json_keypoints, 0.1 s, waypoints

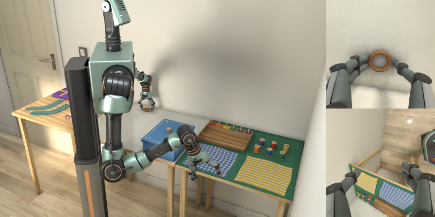R 434 -268 978, 42 0 -91, -85 34 -40, 92, tips 0 -55 146, 12 54 147, -12 54 147. L 208 751 817, 1 0 -100, -92 40 -1, 55, tips 0 37 146, 12 -36 147, -12 -36 147. Base. Camera 148 -1288 1819, 8 89 -44, 100 -9 0
{"right": {"points": [383.0, -268.4, 1086.5, 481.4, -287.0, 1000.0, 386.3, -249.3, 955.6], "thumb": [0.0, -54.8, 145.5], "index": [11.5, 53.8, 146.7], "middle": [-11.5, 53.9, 146.8]}, "left": {"points": [207.2, 751.4, 936.7, 173.3, 766.3, 816.5, 242.5, 736.3, 817.0], "thumb": [0.0, 36.6, 145.7], "index": [11.5, -35.5, 146.6], "middle": [-11.5, -36.3, 146.7]}, "base": [0.0, 0.0, 0.000]}

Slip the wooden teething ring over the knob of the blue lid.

{"right": {"points": [383.3, -269.2, 1086.8, 481.4, -286.8, 999.6, 385.3, -249.4, 955.9], "thumb": [0.0, -55.1, 145.5], "index": [11.5, 54.2, 146.7], "middle": [-11.5, 54.3, 146.8]}, "left": {"points": [208.1, 751.1, 937.1, 178.4, 763.4, 817.0, 238.2, 738.2, 817.1], "thumb": [0.0, 30.9, 145.7], "index": [11.5, -29.9, 146.6], "middle": [-11.5, -30.6, 146.7]}, "base": [0.1, -0.1, 0.000]}
